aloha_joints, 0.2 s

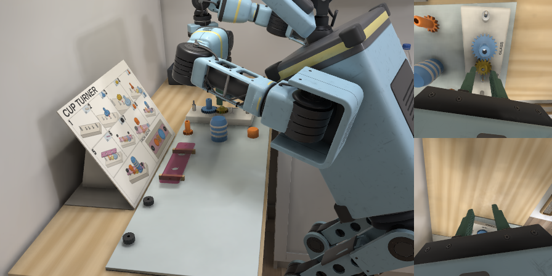R joints 134 23 -85 50 -87 106 -111, 656 -241 1038, 0 1 -100, -65 -76 0, 40. L joints 134 -1 -96 80 103 -87 87, 485 -77 936, 1 1 -100, 13 -99 -1, 31. Torso joints 354. Base. Camera -179 1049 1452, 49 -75 -45, -85 -53 -5
[2.333, -0.015, -1.674, 1.391, 1.799, -1.516, 1.514, 0.29, 2.342, 0.404, -1.480, 0.879, -1.513, 1.845, -1.936, 0.37, 0.354, 0.000, 0.000, 0.000]

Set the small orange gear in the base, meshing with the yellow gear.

[2.389, 0.090, -1.645, 1.497, 1.841, -1.549, 1.389, 0.65, 2.333, 0.399, -1.473, 0.957, -1.500, 1.837, -1.834, 0.37, 0.354, 0.000, 0.000, 0.000]
